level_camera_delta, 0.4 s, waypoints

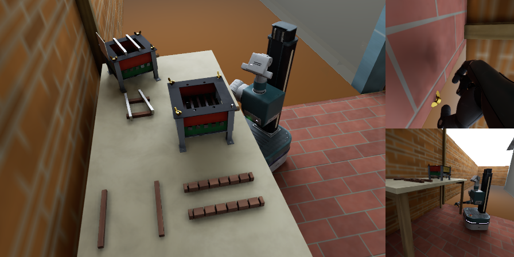R -245 1550 1734, -29 70 65, -92 -1 -40, 29, tips 16 16 107, 16 78 108, 6 44 74, -10 40 66, -21 39 59. Base. Camera 1594, -3 68 73, 100 4 0

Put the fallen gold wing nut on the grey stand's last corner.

R484537539496490498501t500500500i500500500m500500500r500500500l500500500 B500500500
